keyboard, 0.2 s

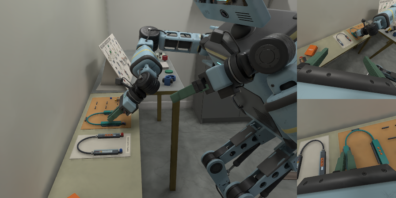R -155 471 873, -72 69 -4, -6 0 100, 8. L 102 235 565, -64 59 50, 66 10 74, 110. Base. Camera 504, 0 41 91, 100 1 0

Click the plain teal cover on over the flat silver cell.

R> f8
